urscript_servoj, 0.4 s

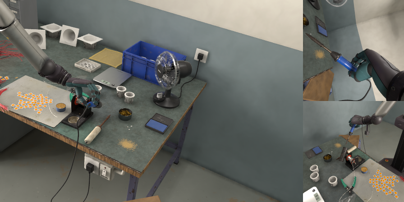R joints -11 39 -26 114 87 -47 -68, 475 -276 236, -23 -66 -71, 66 -64 38, 18, tips 16 30 124, 21 63 125, 4 62 125, -12 60 121, -28 60 109. Torso joints 717. Camera -415 -870 986, 78 29 -55, 43 -89 15
servoj([-0.1833, 0.6884, -0.4533, 1.9858, 1.5114, -0.8247, -1.1825])
rq_move(207)
set_thumb([0.016, 0.030, 0.124])
set_index([0.021, 0.063, 0.125])
set_middle([0.004, 0.062, 0.125])
set_ring([-0.012, 0.060, 0.121])
set_little([-0.028, 0.060, 0.109])
set_torso([0.717])

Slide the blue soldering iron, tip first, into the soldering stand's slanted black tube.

servoj([-0.1908, 0.6938, -0.4450, 1.9813, 1.5247, -0.8310, -1.1925])
rq_move(247)
set_thumb([0.014, 0.055, 0.115])
set_index([0.020, 0.048, 0.120])
set_middle([0.004, 0.053, 0.121])
set_ring([-0.012, 0.057, 0.120])
